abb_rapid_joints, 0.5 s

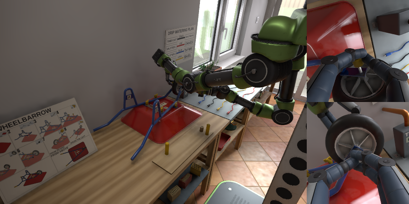R joints -15 -15 122 -121 24 -122, 577 -92 177, 98 -3 -21, -10 -94 -34, 0, tips 0 -7 139, 12 -4 142, -12 -4 142. L joints -17 57 48 54 -100 96, 697 -96 184, -2 -23 -97, -37 -90 22, 2, tips 0 14 145, 12 6 141, -12 -15 147. Torso joints 548. Base. Camera -59 967 730, 58 -66 -48, -75 -66 1
T_ROB_R: MoveAbsJ [-14.7,-15.1,121.8,-121.0,24.2,-122.4], vmax, fine, tool0;
T_ROB_R: g_MoveTo 0.0;
T_ROB_R: Set_thumb [0.0,-7.2,138.7];
T_ROB_R: Set_index [11.5,-4.3,142.3];
T_ROB_R: Set_middle [-11.5,-4.3,142.4];
T_ROB_L: MoveAbsJ [-17.3,56.8,48.2,53.9,-99.8,96.2], vmax, fine, tool0;
T_ROB_L: g_MoveTo 2.0;
T_ROB_L: Set_thumb [0.0,14.4,144.7];
T_ROB_L: Set_index [11.5,6.1,141.0];
T_ROB_L: Set_middle [-11.5,-15.5,146.8];
Set_torso [547.8];
Set_base [0.0,0.0,0.0];

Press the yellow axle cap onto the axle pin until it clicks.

T_ROB_R: g_MoveTo 2.8;
T_ROB_R: Set_thumb [0.0,-16.0,142.9];
T_ROB_R: Set_index [11.5,0.8,145.4];
T_ROB_R: Set_middle [-11.5,1.0,144.9];
T_ROB_L: MoveAbsJ [-17.3,56.8,48.0,53.9,-99.8,96.2], vmax, fine, tool0;
T_ROB_L: g_MoveTo 0.0;
T_ROB_L: Set_thumb [0.0,0.1,139.1];
T_ROB_L: Set_index [11.5,8.7,139.6];
T_ROB_L: Set_middle [-11.5,9.4,134.9];
Set_base [0.0,0.2,0.0];
